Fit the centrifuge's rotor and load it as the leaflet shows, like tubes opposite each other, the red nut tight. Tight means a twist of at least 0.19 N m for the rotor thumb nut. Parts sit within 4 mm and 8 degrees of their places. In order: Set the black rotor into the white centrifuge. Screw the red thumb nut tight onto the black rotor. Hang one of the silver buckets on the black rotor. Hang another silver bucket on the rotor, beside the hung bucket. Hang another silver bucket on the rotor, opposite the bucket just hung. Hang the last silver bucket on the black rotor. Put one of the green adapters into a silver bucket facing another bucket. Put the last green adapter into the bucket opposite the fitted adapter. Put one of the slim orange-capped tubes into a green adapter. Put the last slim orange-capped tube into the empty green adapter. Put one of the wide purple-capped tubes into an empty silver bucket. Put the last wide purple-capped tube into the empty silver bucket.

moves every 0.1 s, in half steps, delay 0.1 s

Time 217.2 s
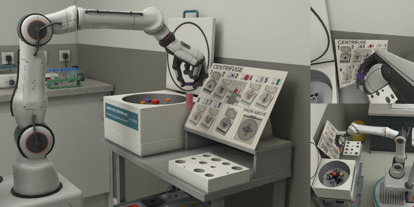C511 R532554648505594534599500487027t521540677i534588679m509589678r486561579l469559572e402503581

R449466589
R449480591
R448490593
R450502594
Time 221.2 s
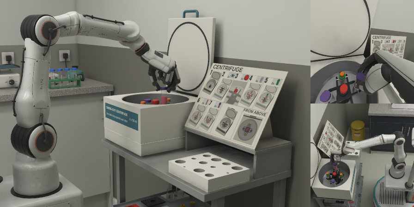C511 R510568690505593535599500487027t521540677i534588679m509589678r486561579l469559572e405504588

R498562498
R498554498
R498542496500502500500
R496528496500504500500
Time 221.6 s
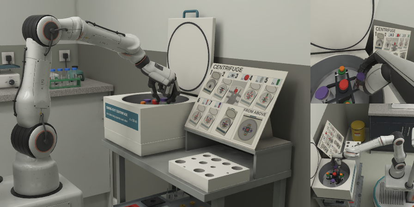C511 R510580690505593535599500488027t522540676i534588679m509589678r486561579l469559572e406504589

R496518498500506500500
R496510496
hold
R500498498
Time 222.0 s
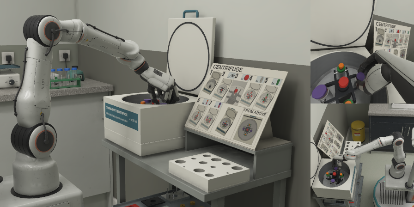C511 R509585690506593535599500484027t522540676i534588679m509589678r486561579l469559572e406504590

hold
Rt501510498i499494498m499497499
Rt500503500i500498500m500499500
Rt500499500i500501500m500501500
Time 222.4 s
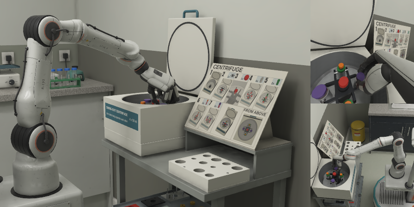C511 R509585690506593535599500484027t522540676i534588679m509589678r486561579l469559572e406504590

Rt500499500i500501500
Rt500499500i500502500m500502500
Rt500498500i500502500m500503500
Rt500495500i500507500m500507500r500499502l500499502
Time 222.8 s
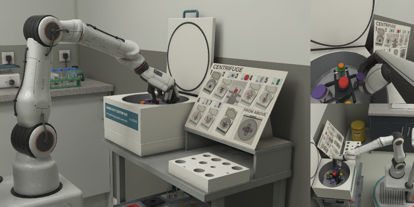C511 R509585690506593535599500484031t521538676i534590679m509591678r486561579l469559572e406504590

Rt500493500i500510499m500508500
Rt500496500r500497508l501497507
Rt501500500i500503500r500498505l501499504
R498496498t500501500r500496506l501498507
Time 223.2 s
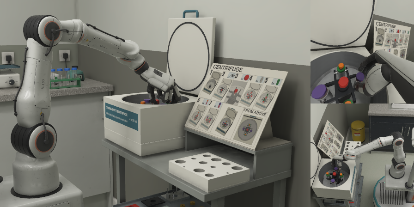C511 R509585690506593535599500484046t521532676i534599678m509599678r486559583l469557575e406504590

R498486498t500501500r500497505l501499506
R500472498
R500450498i500500499r500500503
R499434494t500498500i500502499m500502499r500501502
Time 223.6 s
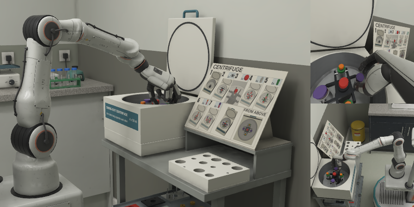C511 R509581690506593535599500484045t521533676i534600679m509600678r486555591l470556584e405504589

R495414487t500492500i500508500m500508500l500500501
R492406479502500500500t500488500i500512500m500512500r500501502
R489406467512504497500
R486418454522510496500r500501501
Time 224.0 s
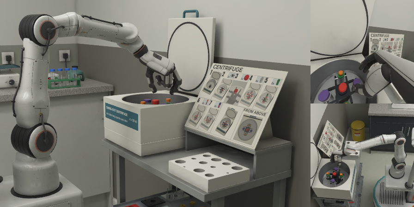C511 R508566688506593536599500484060t521526677i534607678m509607678r486556593l469556585e403503586

R480424442528512497500l501500500
R478428436529512495500
R480436440527512495500
R483448448522510496500
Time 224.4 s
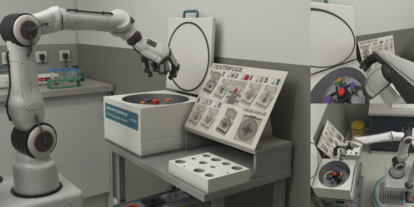C511 R505548678513584552597500476070t521521676i534612678m509612678r486557594l470556585e391503572

R487464465514506499500
R492478477508504499500
R497490490
hold
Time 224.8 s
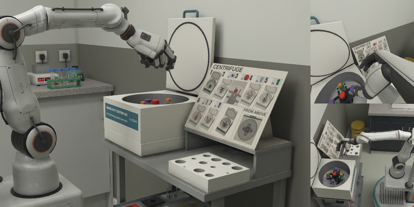C511 R502539670518577562596501471070t521521676i534612678m509612678r486557594l470556585e382505565

hold
hold
hold
hold
hold
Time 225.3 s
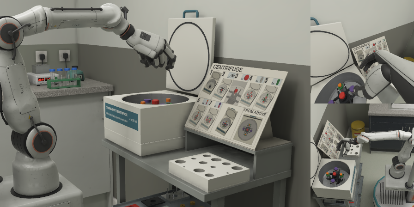C511 R502539669518577562596501471070t521521676i534612678m509612678r486557594l470556585e382505565

R502500500
hold
hold
hold
hold
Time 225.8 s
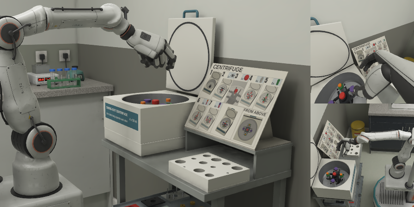C511 R502539670518577562596501471070t521521676i534612678m509612678r486557594l470556585e382505565

hold
hold
hold
hold
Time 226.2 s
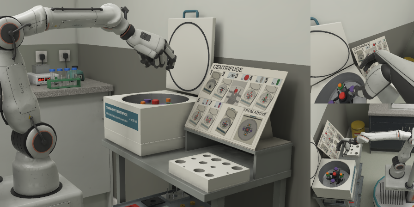C511 R502539670518577562596501471070t521521676i534612678m509612678r486557594l470556585e382505565

hold
hold
hold
hold
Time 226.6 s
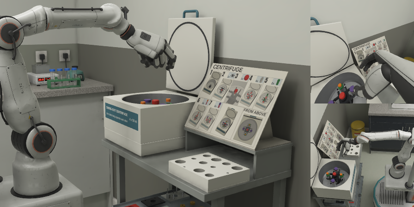C511 R502539670518577562596501471070t521521676i534612678m509612678r486557594l470556585e382505565

done
